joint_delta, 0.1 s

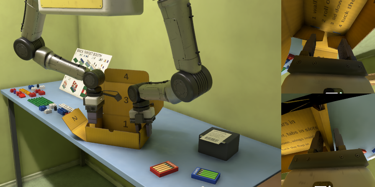R joints 11 16 -72 88 11 -82 52, 248 -45 42, 4 -12 -99, 29 -95 13, 31. L joints 8 40 -77 111 17 -73 7, 179 162 83, 0 0 -100, -92 -38 0, 61. Torso joints 721. Base. Camera -772 -730 556, 79 55 -27, 57 -82 1

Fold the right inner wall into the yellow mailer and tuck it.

R500498499496497499501510 L500498500488504513496497 B500500500
